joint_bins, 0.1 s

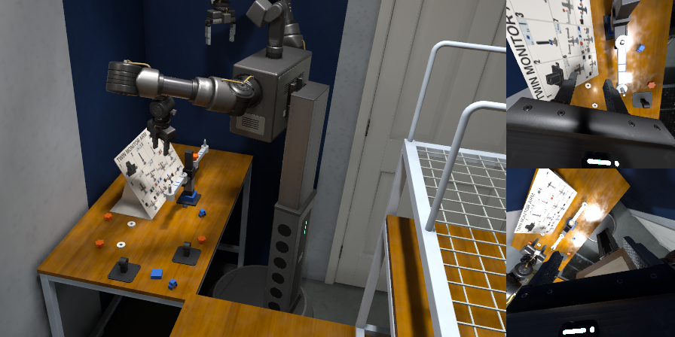R joints 160 15 -106 112 -61 63 -140, 330 -82 1481, 0 1 -100, -40 -92 -1, 110. L joints 112 47 -126 142 -57 -15 -103, 387 268 1108, 17 -14 -98, -97 15 -19, 47. Torso joints 914. Base. Camera -619 1626 2013, 35 -79 -50, -89 -44 7

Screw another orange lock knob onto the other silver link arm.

128 129 128 129 128 128 127 255 128 142 130 114 131 136 129 110 128 128 128 128
